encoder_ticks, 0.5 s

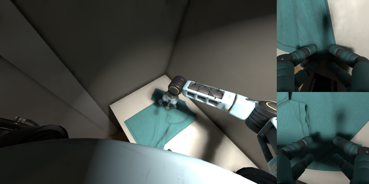R joints 59 33 -91 94 62 -74 -13, 425 -112 76, 0 0 -100, 21 98 0, 34, tips 19 -25 131, 19 25 131, -19 25 131, -19 -25 131. L joints -2 -2 -88 90 -6 -100 152, 89 -81 18, 7 13 -99, -42 -90 -14, 18, tips 18 17 131, 19 -18 131, -19 -18 131, -19 17 131. Torso joints 834. Base. Camera 118 12 718, 49 10 -87, 19 -98 0
2714,2425,1008,3112,2749,1209,1900,34,19,-25,131,19,25,131,-19,25,131,-19,-25,131,2028,2020,1046,3074,1978,913,3781,18,18,17,131,19,-18,131,-19,-18,131,-19,17,131,834,0,0,2048

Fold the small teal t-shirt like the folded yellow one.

2714,2424,1008,3112,2750,1209,1900,34,19,-25,131,19,25,131,-19,25,131,-19,-25,131,2015,2041,1069,3098,1999,962,3786,21,18,20,132,19,-18,131,-19,-18,131,-19,18,131,834,0,0,2048
